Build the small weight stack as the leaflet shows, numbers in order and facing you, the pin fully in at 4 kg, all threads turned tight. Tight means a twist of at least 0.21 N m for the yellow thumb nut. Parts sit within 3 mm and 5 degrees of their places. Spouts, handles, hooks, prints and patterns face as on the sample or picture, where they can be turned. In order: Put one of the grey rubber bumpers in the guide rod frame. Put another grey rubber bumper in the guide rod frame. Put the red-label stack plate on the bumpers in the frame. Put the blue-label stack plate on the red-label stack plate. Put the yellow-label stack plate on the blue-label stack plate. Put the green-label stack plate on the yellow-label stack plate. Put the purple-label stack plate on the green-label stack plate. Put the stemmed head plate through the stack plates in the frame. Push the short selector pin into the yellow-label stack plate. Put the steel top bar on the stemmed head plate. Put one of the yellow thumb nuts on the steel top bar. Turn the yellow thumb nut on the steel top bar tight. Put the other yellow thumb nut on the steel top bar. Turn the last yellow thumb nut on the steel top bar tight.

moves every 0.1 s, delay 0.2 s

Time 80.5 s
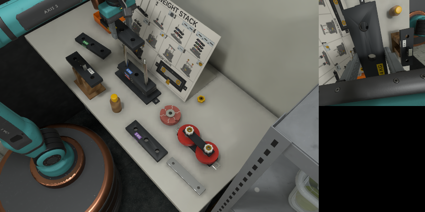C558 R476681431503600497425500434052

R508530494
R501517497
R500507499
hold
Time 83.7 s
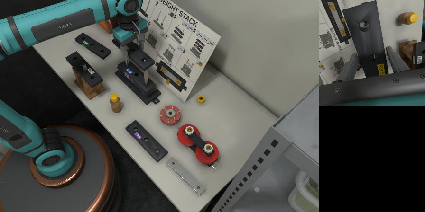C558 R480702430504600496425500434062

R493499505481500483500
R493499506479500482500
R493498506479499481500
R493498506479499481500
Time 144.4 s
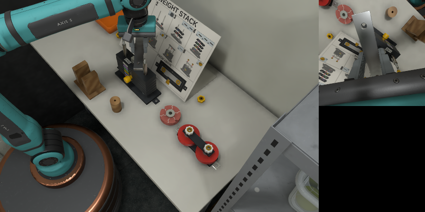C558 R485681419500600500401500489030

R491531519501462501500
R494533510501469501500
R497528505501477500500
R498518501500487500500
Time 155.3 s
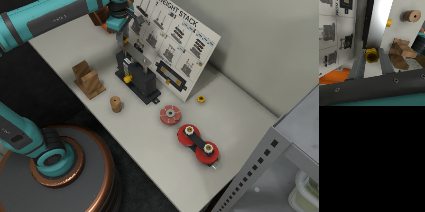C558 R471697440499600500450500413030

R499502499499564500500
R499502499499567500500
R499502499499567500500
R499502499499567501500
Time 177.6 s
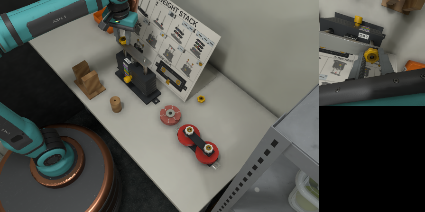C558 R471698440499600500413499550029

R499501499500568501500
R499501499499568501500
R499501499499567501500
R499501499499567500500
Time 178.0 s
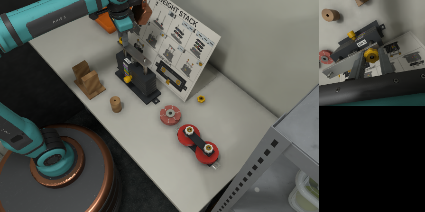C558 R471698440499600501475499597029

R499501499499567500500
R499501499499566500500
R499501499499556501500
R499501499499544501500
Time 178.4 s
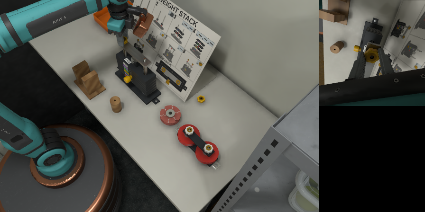C558 R471698441500600501550499586028

R499501499499535501500
R499501499499532501500
R499501499499531501500
R499501499499528501500
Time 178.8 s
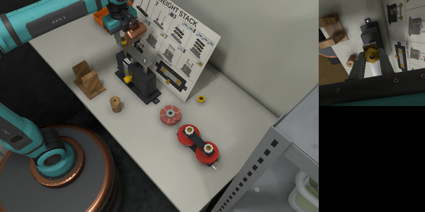C558 R471698441500600501584499554028

R499501499499520501500
R499501499500512501500
R499501499500506501500
hold
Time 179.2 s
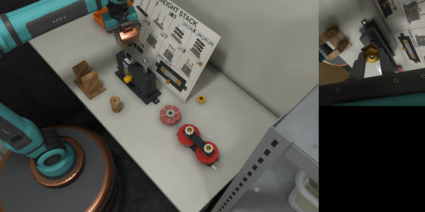C558 R471698441500600500594500533029

hold
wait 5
R499502499500502501521
hold
hold
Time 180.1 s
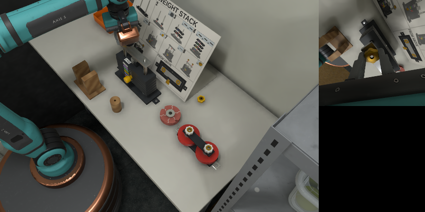C558 R471698441500600500595500532029

R499500499
hold
hold
hold
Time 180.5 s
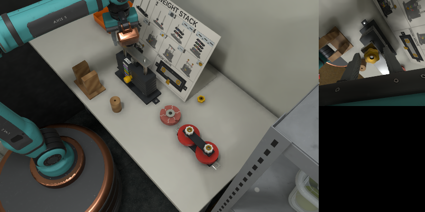C558 R471699440499600500595501530050

R499488499500500500503
R500474498500498500500
R505456495501494502500
R512448491502489504500
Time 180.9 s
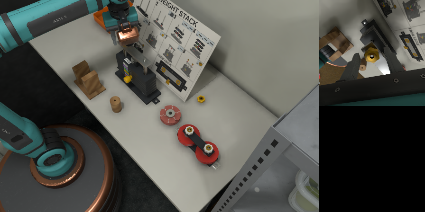C558 R470695440499600500595501531053

R528457482503486505500
R542474474504484506500
R553497467504485506500
R557513464503486505500
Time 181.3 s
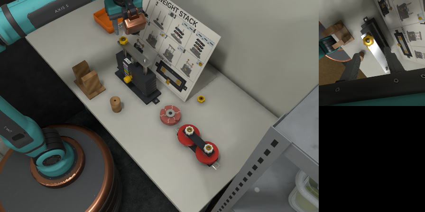C558 R478680436494600503590504544053

R557523464503488504500
R556526464503488503500
R555527464503489503500
R556527465503489503500
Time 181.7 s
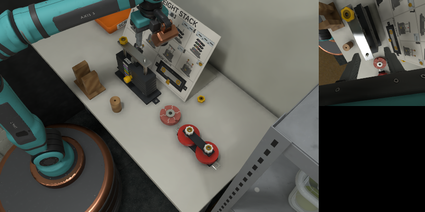C558 R497685424487599505582507557053

R556527465503489503500
R556527465503489503500
R555527465503490503500
R555528466503491503500
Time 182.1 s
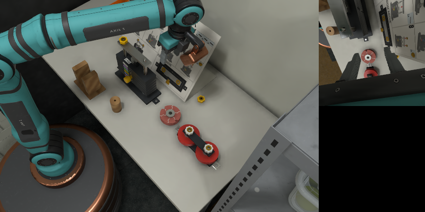C558 R517694413482598507573508568053

R555530469504490503500
R555533474504489503500
R548536485506486504500
R539540498507483504500
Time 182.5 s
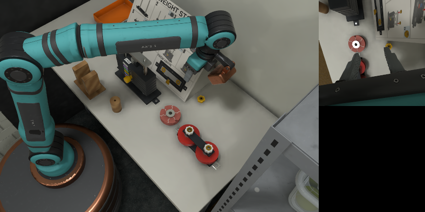C558 R536704402477597509564508576053

R520547515508482505500
R504552525508482504500
R495557524507486503500
R493556516506489502500
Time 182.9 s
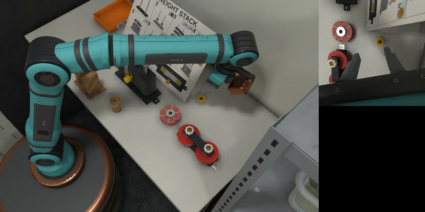C558 R546719404469594512547504588053

R496548506504494502500
R498536502502496501500
R499520500
hold
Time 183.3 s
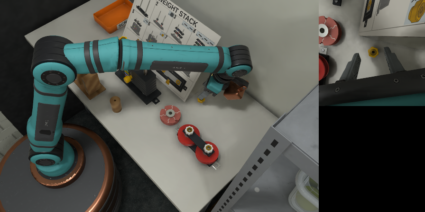C558 R545736409465593514538500593053

hold
hold
hold
hold
R498499500
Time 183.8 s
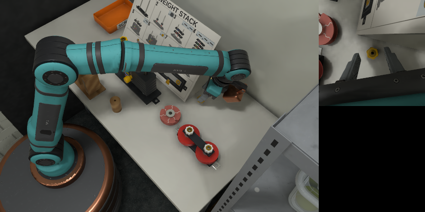C558 R545738409465593514537500593053

hold
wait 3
R498511500
R498521500
R498529500
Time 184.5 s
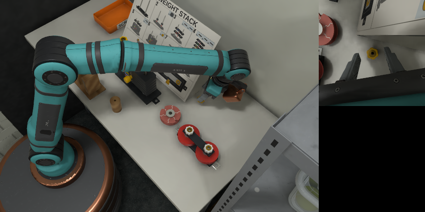C558 R544738409465593514537500593053

R498527499501501500500
R498517499
hold
R499502500500500500500
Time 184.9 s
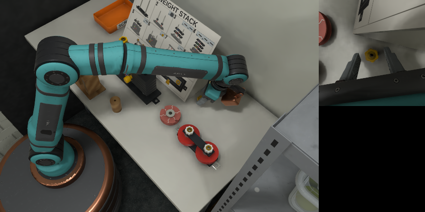C558 R544747409465593514538500593053

R499500500500500500460
hold
hold
hold
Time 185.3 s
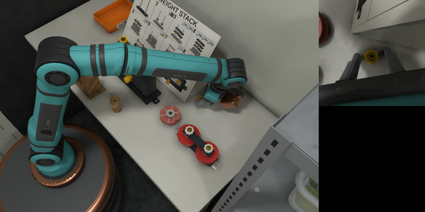C558 R544748409465593515538500593042

hold
hold
R499489499
R498477498
R495461491
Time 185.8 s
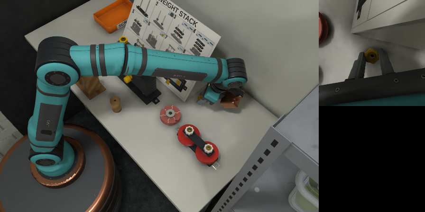C558 R544747409465593515538500593029

R490452483
R486447474500499500500
R484450470500498500500
R486461475500491498500
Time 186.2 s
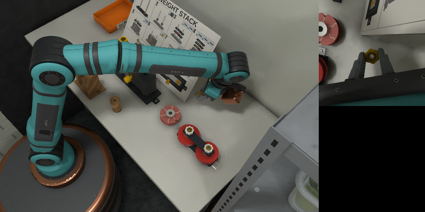C558 R542733404466593515538499593029

R488472482500483495500
R487479490500473493500
R483478494501466492500
R476475498500463493500
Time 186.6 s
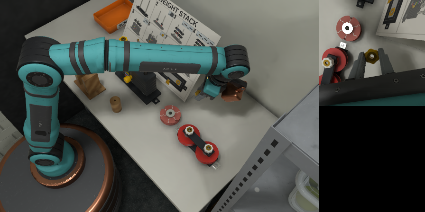C558 R538721397468594510522498597029

R471473502500462493500
R464472508499462495500
R459471513499461496500
R454470517498462497500
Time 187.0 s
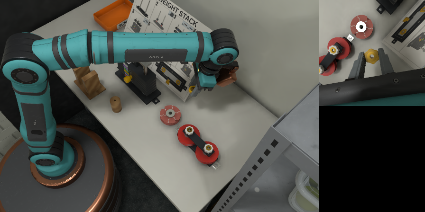C558 R529712398474597497478498598029

R451470521498463498500
R449470524497464499500
R450472526497465501500
R452474526496464502500
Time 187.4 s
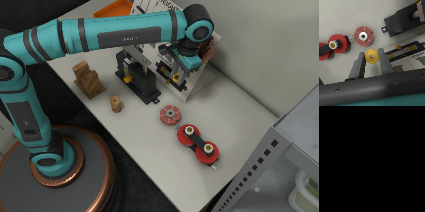C558 R514702404481597484438501579029

R454476524495463503500
R457478523495463504500
R460481521494465505500
R471492515495470505500
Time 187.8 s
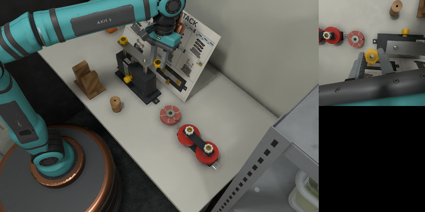C558 R498694413489595472411503545029

R481503509495476504500
R492508503497486503500
hold
hold
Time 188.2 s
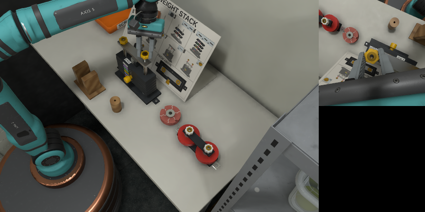C558 R490692417494593463401500516029

hold
hold
R498503500
R498505500501501500500
R498507500
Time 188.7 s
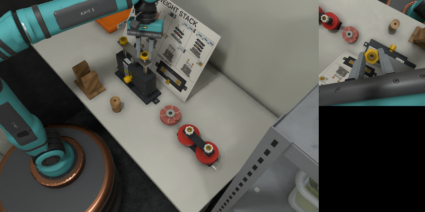C558 R491693417494593463401499515029

R498508499
R499509499
R499509499
hold
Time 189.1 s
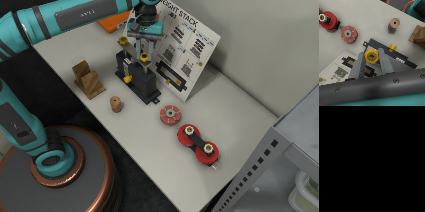C558 R490696417493593464401499516029

R498504500
hold
hold
R499501500500500499515
hold
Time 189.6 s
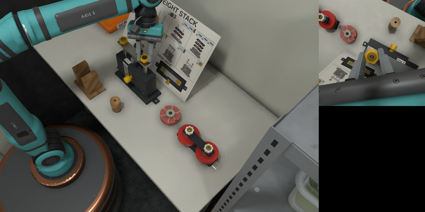C558 R490697417493593464401499516028

hold
hold
R498501499504500500500
R499501500510500498500
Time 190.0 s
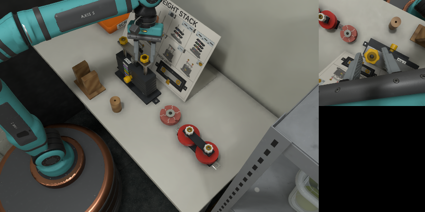C558 R490697417494593463401500516043

R499501500517500497500
R499501501521500496500
R499501502522500496500
R499500502522500496500
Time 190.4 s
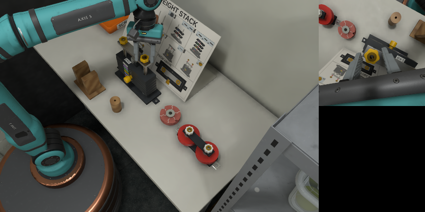C558 R490697417496597478401500516043

R499500501518500496500
hold
hold
hold
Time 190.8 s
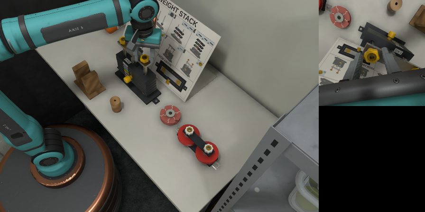C558 R490697418500600500401500516043

R500500500500500500478
hold
hold
hold
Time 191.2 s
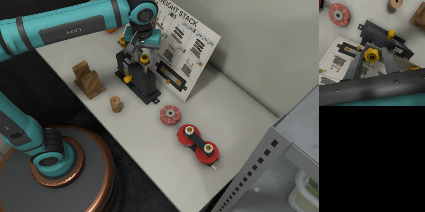C558 R490697418500600500401500516029

R499501499500507500500
R499501499500521500500
R499501499500539500490
R499501499500554500500
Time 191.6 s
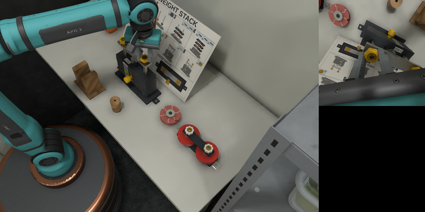C558 R490697418500600500403500523028

R499501499500562500500
R499501499500566500500
R499501499500567500500
R499501499500568500500
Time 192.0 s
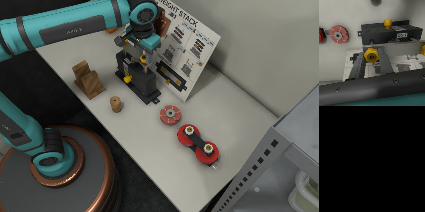C558 R490697418500600500438500578028

R499501499500568500500
R499501499500568500500
R499501499501568500500
R499501499501568500500
